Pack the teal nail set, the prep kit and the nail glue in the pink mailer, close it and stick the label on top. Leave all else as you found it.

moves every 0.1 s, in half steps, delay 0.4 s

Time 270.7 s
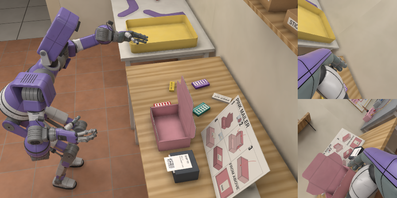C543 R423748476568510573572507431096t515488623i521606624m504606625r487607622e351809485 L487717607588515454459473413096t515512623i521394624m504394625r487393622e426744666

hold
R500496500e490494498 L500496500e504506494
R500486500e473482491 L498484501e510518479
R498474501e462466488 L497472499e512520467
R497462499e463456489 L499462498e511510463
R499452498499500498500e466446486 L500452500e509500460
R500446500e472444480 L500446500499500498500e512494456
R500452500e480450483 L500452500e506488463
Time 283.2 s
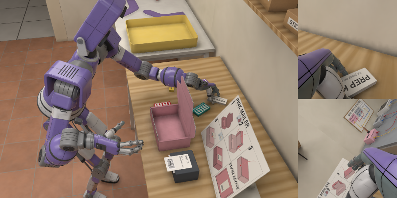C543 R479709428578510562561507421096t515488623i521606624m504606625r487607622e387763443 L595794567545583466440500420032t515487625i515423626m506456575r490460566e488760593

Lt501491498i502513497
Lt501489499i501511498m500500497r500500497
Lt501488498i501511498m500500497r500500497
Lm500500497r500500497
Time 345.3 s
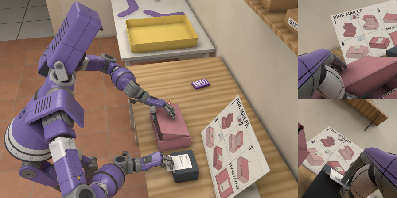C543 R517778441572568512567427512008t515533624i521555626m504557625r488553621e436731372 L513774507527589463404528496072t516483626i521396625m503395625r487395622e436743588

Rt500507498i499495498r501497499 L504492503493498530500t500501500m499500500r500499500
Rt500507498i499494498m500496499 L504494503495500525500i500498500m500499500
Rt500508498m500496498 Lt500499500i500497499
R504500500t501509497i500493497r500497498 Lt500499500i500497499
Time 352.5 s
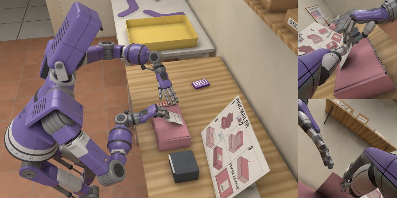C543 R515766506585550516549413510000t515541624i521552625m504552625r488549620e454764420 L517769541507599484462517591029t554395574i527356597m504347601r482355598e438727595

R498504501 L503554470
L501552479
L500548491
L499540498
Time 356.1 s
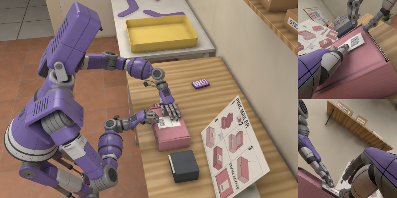C543 R502771503585550516549413510018t514530625i521563625m504563625r487564621e448767417 L520788532510597480463522590029t555396574i527357597m505346601r482356598e441738588

Lm497514513r500502502
R503502501
hold
Lm497514514r500502503
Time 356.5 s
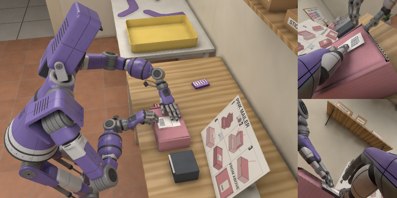C543 R502771503585550516549413510018t515531625i521563625m504563625r487564621e448767417 L520788532510597480463522590029t555396574i527357597m505346601r482356598e441738588

hold
Lr500502502
R504500496501500502500 Lr500502502
R520496468499500507500 L497512504
R536492437497500513500 L497506504m497515514e510484502
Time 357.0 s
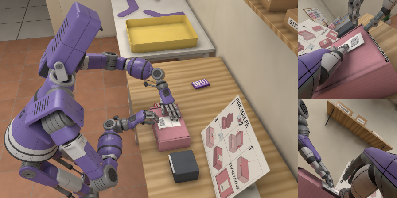C543 R502771503585550516549413510018t515531625i521563625m504563625r487564621e448767417 L520788532510597480464522590029t555396574i527357597m505346601r482356598e441738588

R543490420498500514500 L499506503r500501501
R541492426499500516500e507452429 Li500500501
R533502450497502513500e508464453 Li500499500r501500500
R529512468 L496512506i500499499r501499499
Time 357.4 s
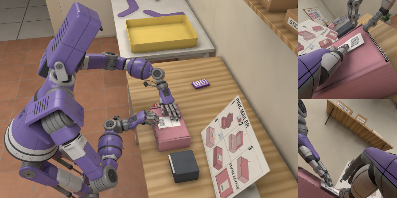C543 R506771497583554515553416510018t515531625i521563625m504563625r487564621e449764411 L520788532510598480463522590028t555396574i526358598m504347602r482356599e441737588

R521522487499500503500 L486512512i500499498m498513512r500499498
R517526498 L470510517m498512512
R508516503 L456510515m500512512r500499499
L446512509
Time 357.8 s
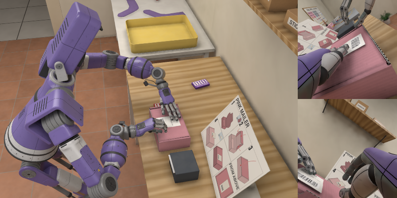C543 R513770485578561514560421511018t515531625i521563625m504563625r487564621e450756400 L520787532509598481463521591028t555396574i526358599m504348603r482357599e441736588

R501504502t501496501 L440512501
L437512496m503511511
Rt501495501 L436514489
Rt501494501 L445514483m505511510
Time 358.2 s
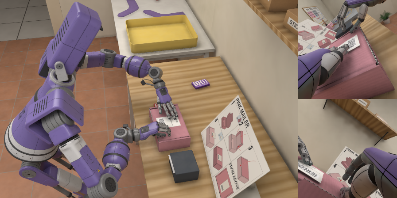C543 R515774484577562515561421511015t514533624i521563625m504563625r487564621e450757400 L514787534509598482462520590029t555396574i527357597m499348603r482355597e434736594

L462512472m507510510
Rt501493501 L482512464m508510510e515498495
Rt502492501 L505512462m508510509
L528510466m508510509
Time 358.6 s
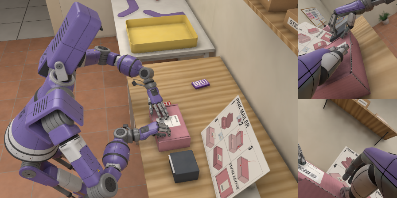C543 R515774484577562514561421511015t514534624i521563625m504563625r487564621e450757400 L501788532510598482462521590029t555396574i527357597m497348603r483355597e426735599

Rt502491502 L547510483m507509508
L563510500m503510509
Rt501491502 L572508509m498509509
L572506515m495509509
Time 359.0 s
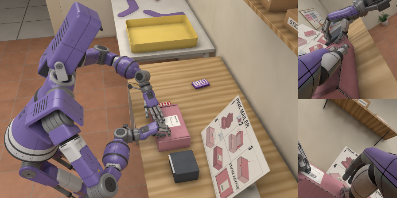C543 R515774484578561514560421511016t515533623i521563625m504563625r487564621e450757400 L500788525510598481462521590028t555396574i527357597m504349604r483355597e430736597

Rt501491502 L571506521m493509510
Rt501490502 L565508519m492509510
L543508514m492508509
Lm491508509
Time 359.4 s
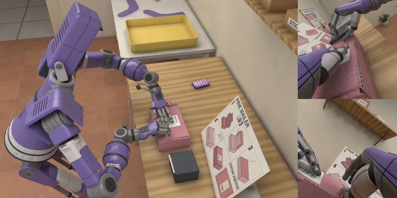C543 R516774484578561514560421511016t515532624i521563625m504563625r487564621e450757400 L513787524509598481464521591028t555396574i527357597m514348603r483355597e440738589

Rt501490502
Rt501489502 Lm494509509
R502502499t501486502i500503500m500503500r500503500 L500502504m493509509
R503476492501498502500t501478501i500509500m500509500r500509500 L494476510504498503500m492509509e496480518
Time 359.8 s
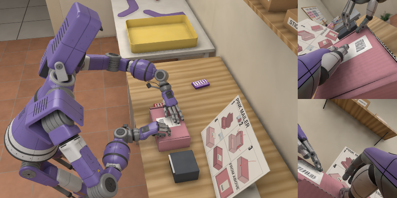C543 R516774484578561514560421511017t515532624i521563625m504563625r487564621e450757400 L524787527508598481464521591029t555396574i527357597m511347602r483355597e446738583

R505450479499496503500t500475500i500510500m500510500r500511500 L485448519500500500500m492508508e487470531
R511444454498492505500t499485499 L468438534m496503502
R513452433499488507500t499503499r500503500 L453446548m502494494
R515460419497484508500t499510500i500501500m500501500e478406411 L442454558502498504500m504492492
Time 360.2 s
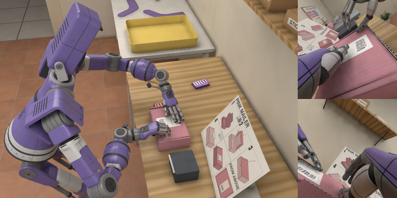C543 R516772483577562515561421511029t516523625i521567625m504567625r487567621e450756399 L523785528508598482464520591027t555396574i527357597m504351607r483355597e445736585

R518462411497482508500e466392410 L438456564
R517464409498482510500t500505500e453390420 L437458565503500501500
R517466413496484511500 L436456568503500501500
R510478448499490507500 L435458566502500504500
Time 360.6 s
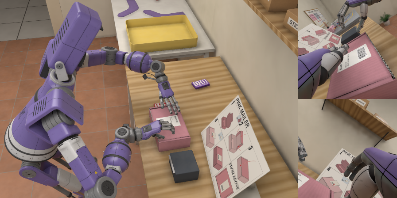C543 R518762473573565520563424516047t515512624i521574625m504574626r487575621e448740383 L516774536509598482464520591027t555396574i527357597m502351606r483355597e435730596

R504492482 L440460564
L464476540
hold
hold
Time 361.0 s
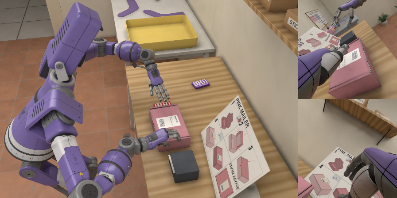C543 R522755454566571526566429526040t515519624i521574625m504574626r487575621e439720370 L501764551509598484463518591029t555396574i527357597m504347603r483355597e420723607

L502500499501500502500
L500500500
hold
hold
